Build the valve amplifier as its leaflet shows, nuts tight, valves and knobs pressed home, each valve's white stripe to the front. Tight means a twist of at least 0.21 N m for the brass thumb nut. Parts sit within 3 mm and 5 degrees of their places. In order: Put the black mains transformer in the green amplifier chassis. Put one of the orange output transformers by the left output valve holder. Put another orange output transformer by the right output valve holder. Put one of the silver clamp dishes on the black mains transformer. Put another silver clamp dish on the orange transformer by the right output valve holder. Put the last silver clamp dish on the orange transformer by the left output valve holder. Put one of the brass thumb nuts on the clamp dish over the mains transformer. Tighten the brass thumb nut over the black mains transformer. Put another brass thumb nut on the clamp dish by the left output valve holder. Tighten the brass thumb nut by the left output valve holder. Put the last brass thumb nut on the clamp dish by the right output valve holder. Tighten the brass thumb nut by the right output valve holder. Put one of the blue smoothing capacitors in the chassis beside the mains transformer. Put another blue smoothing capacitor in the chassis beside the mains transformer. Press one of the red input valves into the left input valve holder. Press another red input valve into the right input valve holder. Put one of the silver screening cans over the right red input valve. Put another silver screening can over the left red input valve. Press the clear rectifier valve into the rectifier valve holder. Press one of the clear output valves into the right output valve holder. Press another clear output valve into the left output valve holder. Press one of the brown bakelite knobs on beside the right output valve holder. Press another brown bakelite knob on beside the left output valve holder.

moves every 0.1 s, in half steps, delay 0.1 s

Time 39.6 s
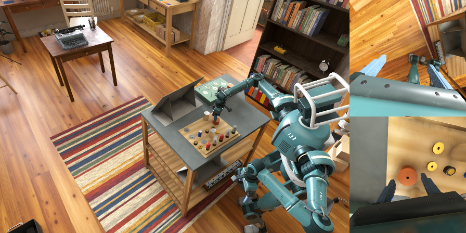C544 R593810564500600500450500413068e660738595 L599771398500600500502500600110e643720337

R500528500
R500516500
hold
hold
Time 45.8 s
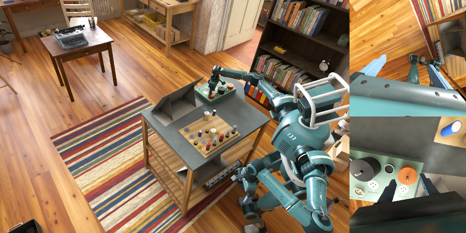C544 R590793626500600501450501413063e658736595 L599771398500600500502500600110e643721337

R497394489
R490400472500500500467
R477420444
R466444421
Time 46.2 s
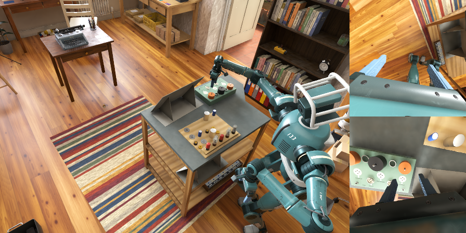C544 R589770622500600501450501413052e658731595 L599771398500600500502500600110e643721337

R460472404
R460492399
R458500397
R455502397e458494481
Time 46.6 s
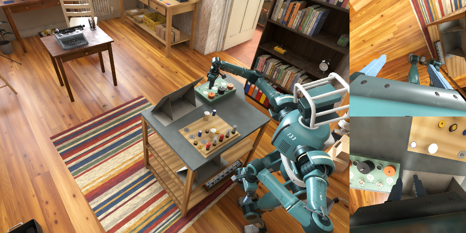C544 R579765601500600501450501413030e652730593 L599771398500600500502500600110e643721337

R457502396
R458500397
R458500397
R457500399
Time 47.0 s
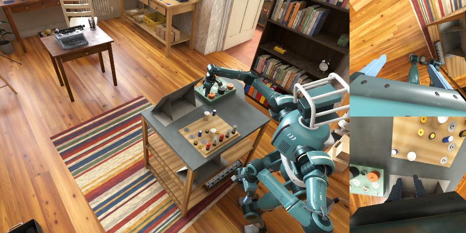C544 R569765579500600501450501413030e643730589 L599770398500600500502500600110e643721338

R457500399
R458500397
R457500396
R455502397
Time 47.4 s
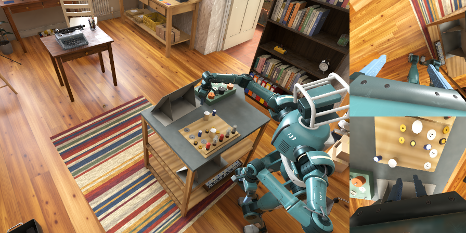C544 R558765554500600501450501413030e627729577 L599770398500600500502500600110e643721338

R457504399
R458510400497500500500
R461534408
R468560422
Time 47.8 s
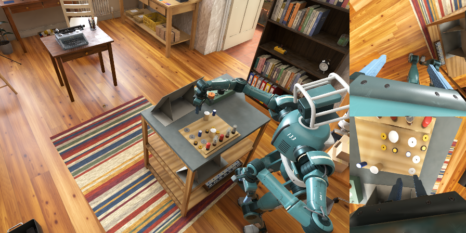C544 R549767535500600500450500414030e618729566 L599771398500600500502500600110e643721338

R479586451
R489602476
R497610492
R499610499
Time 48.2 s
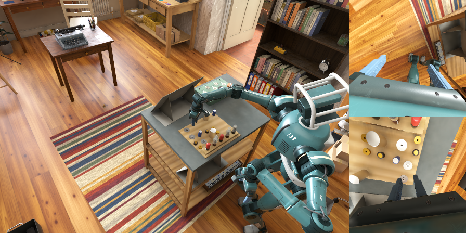C544 R545786526500600500450500413030e613736559 L599771398500600500502500600110e643721338

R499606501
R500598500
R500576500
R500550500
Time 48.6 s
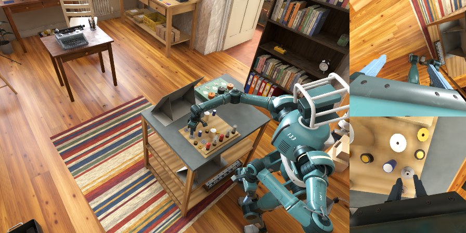C544 R545809526500600500450500413030e613747557 L599771398500600500502500600110e643721337

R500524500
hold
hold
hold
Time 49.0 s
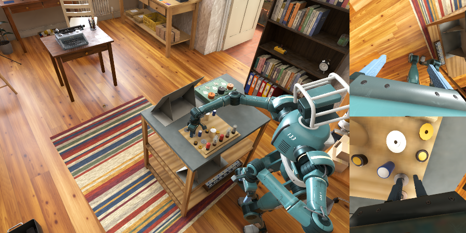C544 R545813526500600500450500413030e613750556 L599771398500600500502500600110e643721337

hold
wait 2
R500482506
R502470513
R506482527
